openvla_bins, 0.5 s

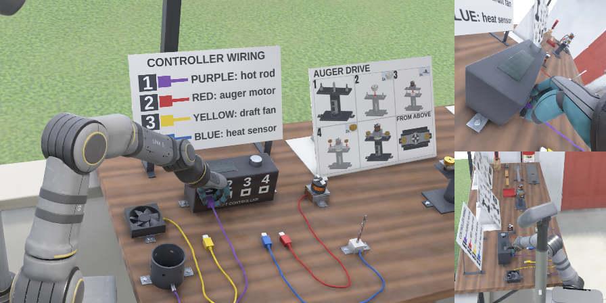R -41 116 1436, -17 67 72, 95 -8 30, 13, tips 10 27 104, 19 52 105, 2 53 106. Base. Camera 976, 11 -81 -57

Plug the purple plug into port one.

128 127 128 128 128 128 96 130 120 128 127 137 128 128 135 128 128 128 128
